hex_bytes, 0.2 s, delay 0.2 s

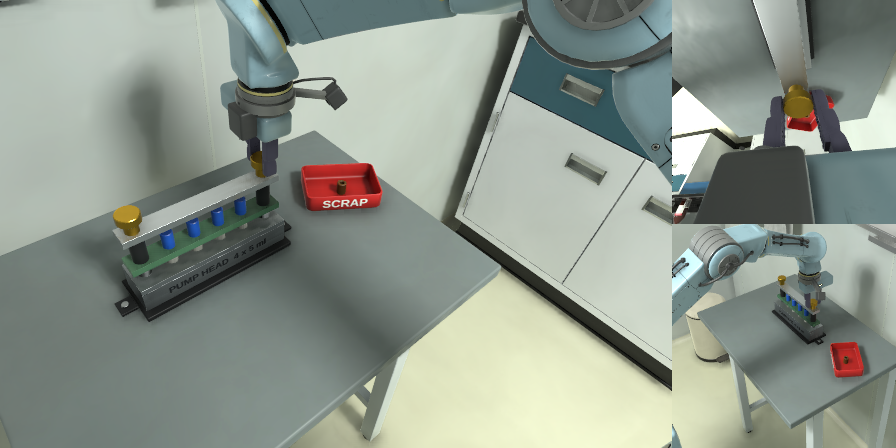R -59 378 498, 0 100 0, -62 0 78, 28. Camera 527, 6 69 72, 100 -8 0

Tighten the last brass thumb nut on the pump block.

84980E801800806D13BF1
